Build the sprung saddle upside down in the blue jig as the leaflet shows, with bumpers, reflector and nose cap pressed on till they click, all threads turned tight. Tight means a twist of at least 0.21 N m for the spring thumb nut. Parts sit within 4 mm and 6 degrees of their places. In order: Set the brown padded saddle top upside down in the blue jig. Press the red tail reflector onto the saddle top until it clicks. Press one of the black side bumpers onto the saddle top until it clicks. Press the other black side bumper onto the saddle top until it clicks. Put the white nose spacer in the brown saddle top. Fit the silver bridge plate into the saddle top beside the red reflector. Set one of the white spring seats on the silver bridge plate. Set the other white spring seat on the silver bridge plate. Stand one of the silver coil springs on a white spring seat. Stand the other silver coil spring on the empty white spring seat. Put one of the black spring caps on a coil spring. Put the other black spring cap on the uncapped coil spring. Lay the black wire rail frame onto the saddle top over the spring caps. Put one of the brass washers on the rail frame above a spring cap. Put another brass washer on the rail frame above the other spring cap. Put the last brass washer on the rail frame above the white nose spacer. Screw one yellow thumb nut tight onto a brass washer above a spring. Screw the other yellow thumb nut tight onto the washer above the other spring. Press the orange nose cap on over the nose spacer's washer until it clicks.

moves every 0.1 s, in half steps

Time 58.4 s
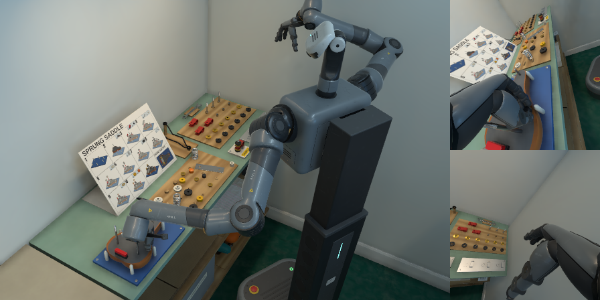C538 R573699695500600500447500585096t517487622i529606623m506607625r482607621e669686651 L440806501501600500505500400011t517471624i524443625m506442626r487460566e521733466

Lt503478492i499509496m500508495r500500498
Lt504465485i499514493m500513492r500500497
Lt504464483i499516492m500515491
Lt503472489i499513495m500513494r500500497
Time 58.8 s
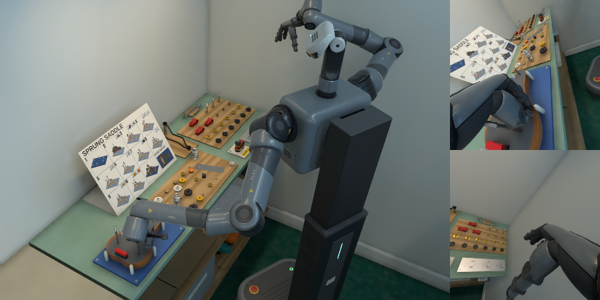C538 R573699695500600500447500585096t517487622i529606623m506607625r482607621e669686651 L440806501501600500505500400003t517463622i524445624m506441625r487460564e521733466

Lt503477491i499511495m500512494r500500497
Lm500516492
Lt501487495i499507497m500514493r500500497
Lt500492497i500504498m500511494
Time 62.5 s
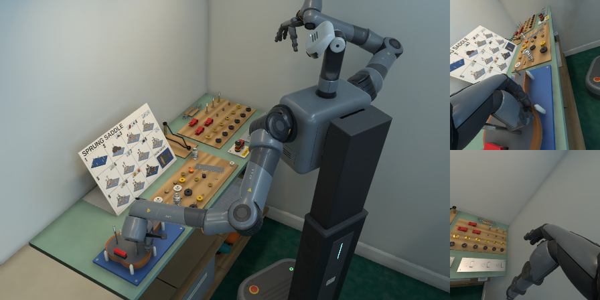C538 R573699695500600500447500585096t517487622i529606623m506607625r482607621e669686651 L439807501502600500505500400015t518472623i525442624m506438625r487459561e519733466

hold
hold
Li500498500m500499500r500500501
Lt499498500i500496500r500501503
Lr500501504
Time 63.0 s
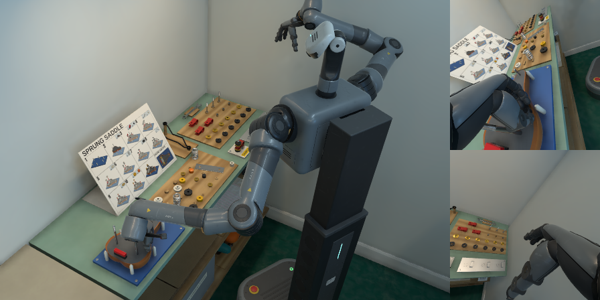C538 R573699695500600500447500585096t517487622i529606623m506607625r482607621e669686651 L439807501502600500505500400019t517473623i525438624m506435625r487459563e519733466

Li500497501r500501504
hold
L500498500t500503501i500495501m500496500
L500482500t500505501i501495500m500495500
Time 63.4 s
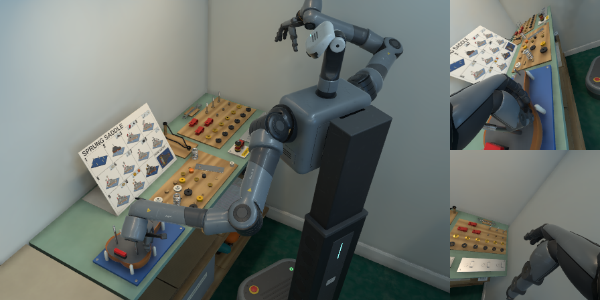C538 R573699695500600500447500585096t517487622i529606623m506607625r482607621e669686651 L439806501502600500505500400023t517473624i525434625m506434625r487460566e519733466

L503468504500502500500r500500501
L509466521500508500500
L518474542500518500500i500499500m500499500
L527486563500528500500
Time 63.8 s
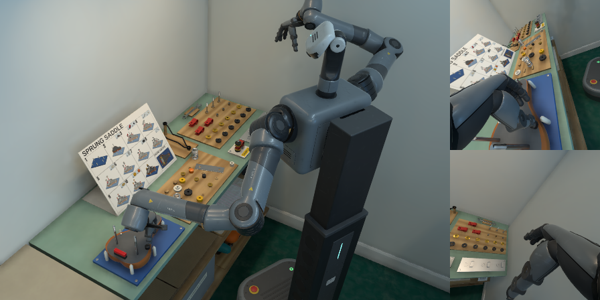C538 R574699695500600500447500585096t517487622i529606623m506607625r482607621e669686651 L442800508502600499495499400030t517477624i526431625m506430625r487460567e520731465

L533498580500534500500
L535502590500538500500
L537504596500540500500
L539504594500540498500
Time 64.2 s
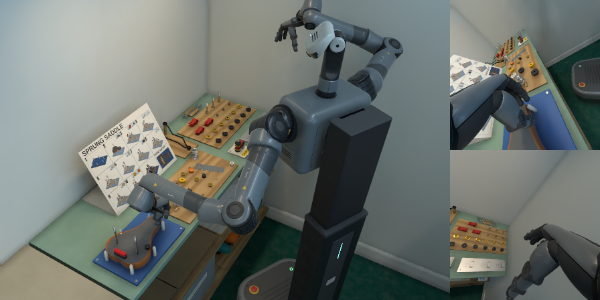C538 R573699695500600500447500585096t517487622i529606623m506607625r482607621e669686651 L450800527501600498467499406030t517477624i526430625m506430625r487460567e515732467

L539502596502540500500e458504520
L539502594502538500500
L539502594500540500500
L539502594500540500500
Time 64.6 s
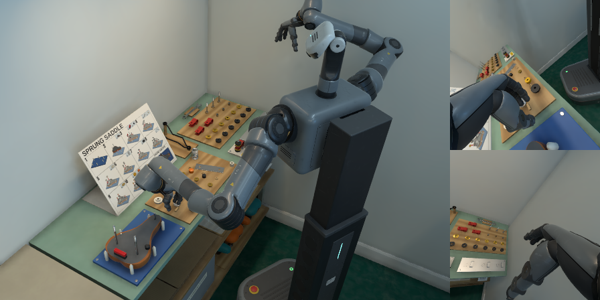C538 R573699695500600500447500585096t517487622i529606623m506607625r482607621e669686651 L459801548501600498440499420030t517477624i526430625m506430625r487460567e505733472

L539502594502540500500
L539502594502538500500
L539502594502538500500
L537500594500540500500
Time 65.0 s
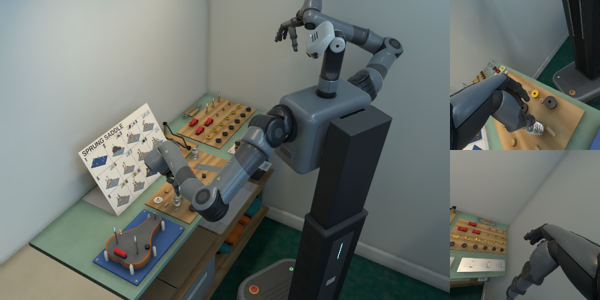C538 R573699695500600500447500585096t517487622i529606623m506607625r482607621e669686651 L468801569501600499419500442030t517477624i526430625m506430625r487460567e494737484

L537500592500540500500
L539502594502540498500
L539502594502540498500
L539502594502538500500
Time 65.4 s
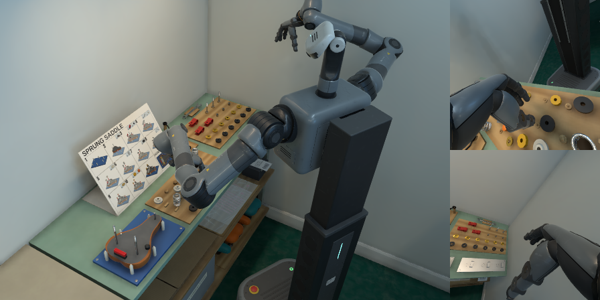C538 R573699695500600500447500585096t517487622i529606623m506607625r482607621e669686651 L476802589501600498405500469030t517477624i526430625m506430625r487460567e484742502

L539502594502538500500
L539502592500538500500
L537506590500538502500
L530520575502532502500
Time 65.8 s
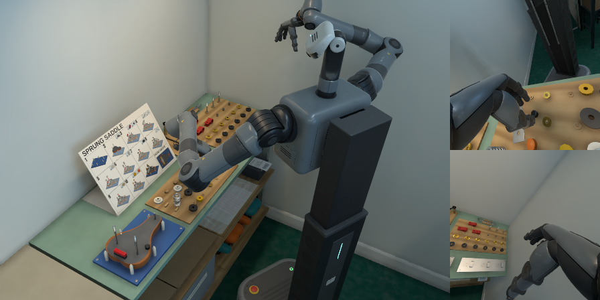C538 R573699695500600500447500585096t517487622i529606623m506607625r482607621e669686651 L484803609500600499400500498030t517477624i526430625m506430625r487460567e480746526

L522532554502522500500
L514534526500512500500
L505530509
L500520502502500500500
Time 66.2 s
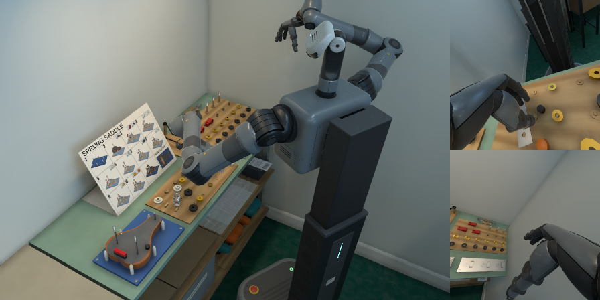C538 R573699695500600500447500585096t517487622i529606623m506607625r482607621e669686651 L487811614500600498400500506030t517477624i526430625m506430625r487460567e482748536

L500510500
L500504500
hold
hold
hold
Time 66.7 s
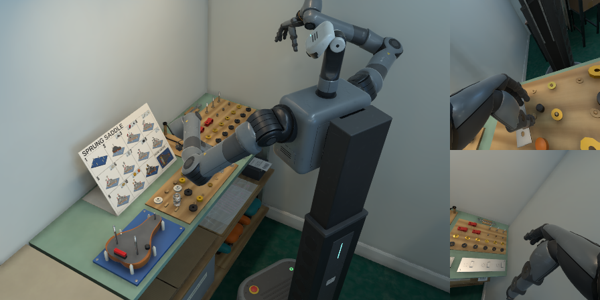C538 R573699695500600500447500585096t517487622i529606623m506607625r482607621e669686651 L486811614500600499400500506030t517477624i526430625m506430625r487460567e482749536

hold
L500508484
L500516472
L498518474
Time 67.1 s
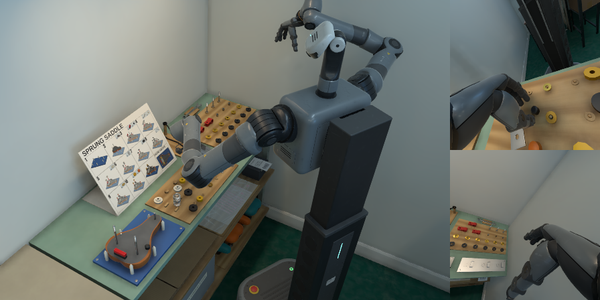C538 R573699695500600500447500585096t517487622i529606623m506607625r482607621e669686651 L487814611500600499400500506030t517477624i526430625m506430625r487460567e482749533

L497518480
L498520488
L499518496
L502510502
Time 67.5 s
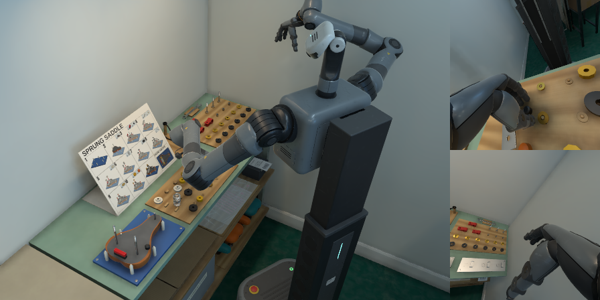C538 R573699695500600500447500585096t517487622i529606623m506607625r482607621e669686651 L486817609500600499400500506030t517477624i526430625m506430625r487460567e483750532

hold
L500500500
Lt500495500i500503500m500503500
Lt500493500i499506500m500505500
Lm500505500
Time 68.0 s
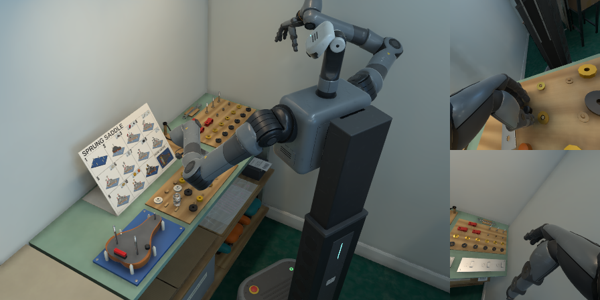C538 R573699695500600500447500585096t517487622i529606623m506607625r482607621e669686651 L486818609500600499400500506024t517474624i525433625m506432625r487460567e483750532

Lt500494500i499506500m500505500
Lt500494500i499506500m500505500
Lt500494500i499506500m500505500
Lt500494500i499506500m500505500
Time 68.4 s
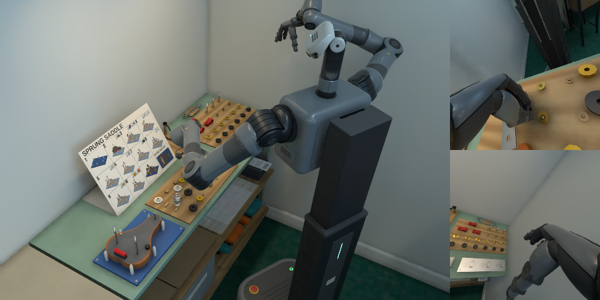C538 R573699695500600500447500585096t517487622i529606623m506607625r482607621e669686651 L486818609500600499400500506012t517467624i525439625m506438625r487460567e483750532

Lt500493498i500504499m500503499
Lt502479492i499510496m500509496r500500498
Lt504467484i499516492m500514492r500500497
Lt505464482i499518492m500517491
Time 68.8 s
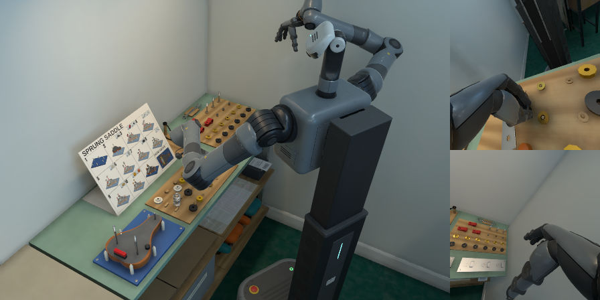C538 R573699695500600500447500585096t517487622i529606623m506607625r482607621e669686651 L486818609500600499400500506008t517465624i525441625m506439625r487460565e483750532

Li498519492m500518491r500500497
Lt505469486i499518493m500517492r500500497
Lt504476490i499514495m500514494
Lr500500497
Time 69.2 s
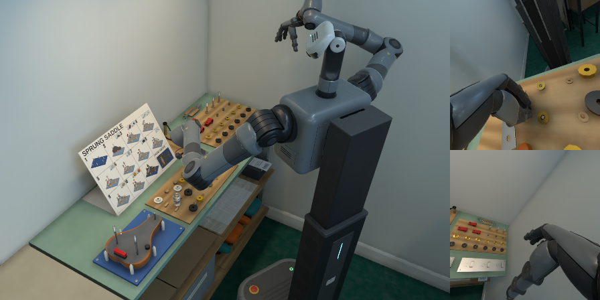C538 R573699695500600500447500585096t517487622i529606623m506607625r482607621e669686651 L486818609500600499400500506007t516464623i525441625m506439625r487460562e483750532

L500498500
L500486500r500500497
L500472498
L495460493
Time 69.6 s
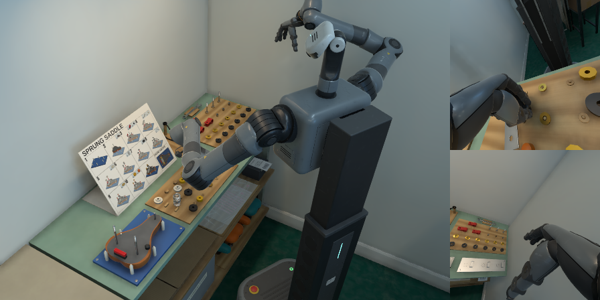C538 R573699695500600500447500585096t517487622i529606623m506607625r482607621e669686651 L486815609500600499400500506007t517464623i525441625m506439625r487460559e482749531

L488452484r500499498
L471458464
L456468442t504474489i499515494m500515493
L443480427t504471487i499517493m500517492r500498499
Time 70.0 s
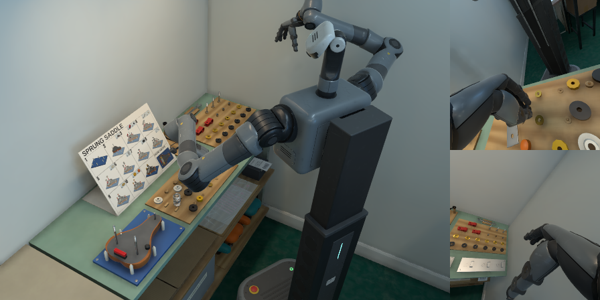C538 R574699695500600500447500585096t517487622i529606623m506607625r482607621e669686651 L480806601500600499400500506007t517464623i525441625m506439625r487459557e479745523

L436486420t505468484i498519492m500518490
L436488418t505469485i499518492m500518491
L436488418t504476490i499514494m500514493
L436490418i499514495
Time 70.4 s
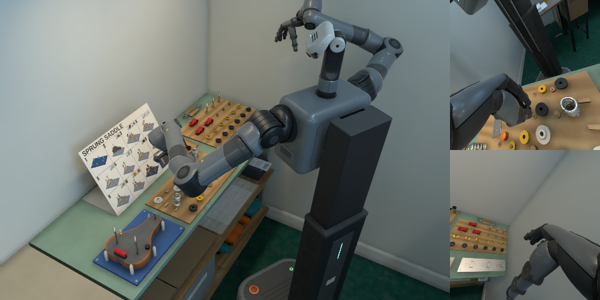C538 R573699695500600500447500585096t517487622i529606623m506607625r482607621e669686651 L466803583500600499400500506007t517464623i525441625m506439625r486457556e477738511

L436490416498500500500
L436488418
L436488418
L436488416
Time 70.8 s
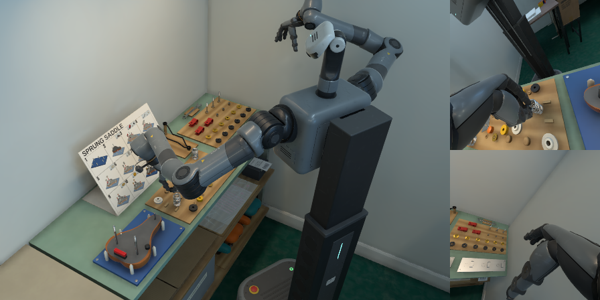C538 R573699695500600500447500585096t517487622i529606623m506607625r482607621e669686651 L452800565500600499400501506007t517464623i525441625m506439625r486457556e477731502

L436490418e493460477
L436488418e486452484
L436488418e488462489
L434488418
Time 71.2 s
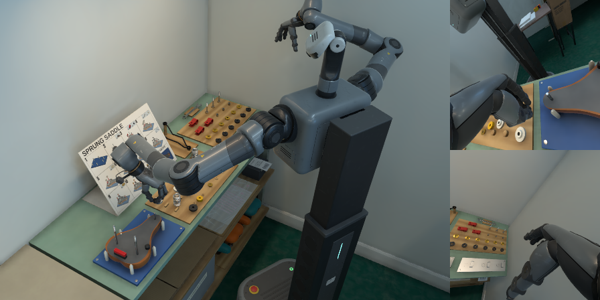C538 R573699695500600500447500585096t517487622i529606623m506607625r482607621e669686651 L438798547501600499400501505007t517464623i525441625m506439625r486457556e475723498

L436488418t503474489i499515494m500514493
L436488418
L436490418t504471487i499517493m500516492
L438490420t505468485i498519492m500518491
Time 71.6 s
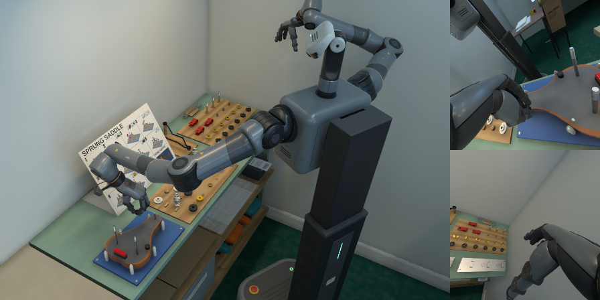C538 R573699695500600500447500585096t517487622i529606623m506607625r482607621e669686651 L424795529501600499400501505007t517464623i525441625m506439625r486457556e474720499

L441496425t505466484
L452516442
L468536460
L483540480
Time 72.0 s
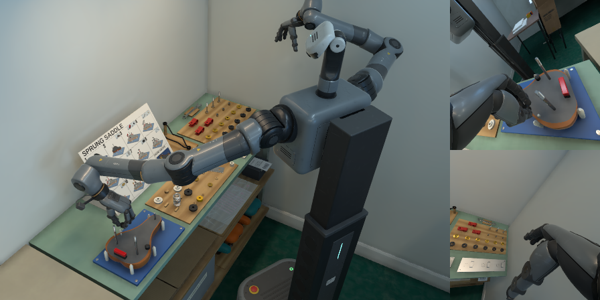C538 R573699695500600500447500585096t517487622i529606623m506607625r482607621e669686651 L413798515501600500400501505007t517464623i525441625m506439625r486457556e470723510

L493532495
L498520502
L500512502t505469485i499518492m500517491
L500506500498500500500t504476490i499514494m500514493
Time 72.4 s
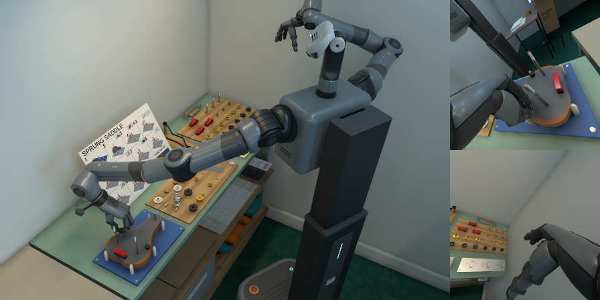C538 R573699695500600500447500585096t517487622i529606623m506607625r482607621e669686651 L412803515500600499400500505007t517464623i525441625m506439624r486457556e469726516

L500502500498500500500
Li499514495
hold
hold
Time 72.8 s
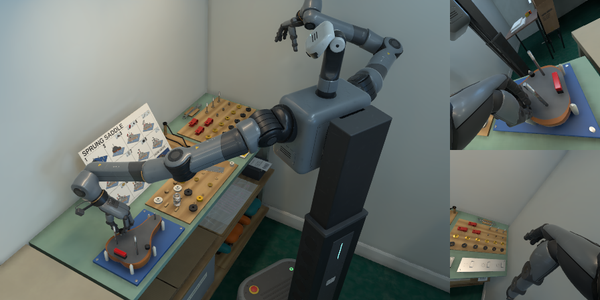C538 R573699695500600500447500585096t517487622i529606623m506607625r482607621e669686651 L412803515500600498400500505007t517464624i525441625m506439624r486457556e469726516

L502504500499500494500e488494556
L500500500e482494575
L494492503t503474489i499515494e489496540
Lt503475490e495500511
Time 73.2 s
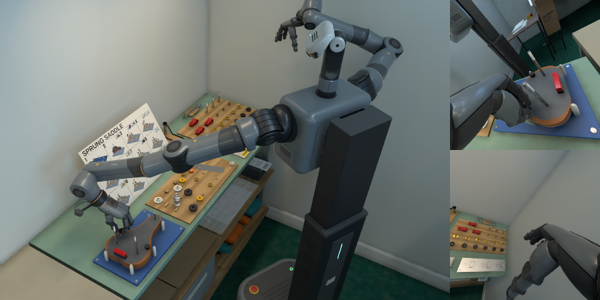C538 R573699695500600500447500585096t517487622i529606623m506607625r482607621e669686651 L412803515503600498400503505007t517464624i525441625m506439624r486457556e467725526

Lt503476490
hold
L500500500
hold
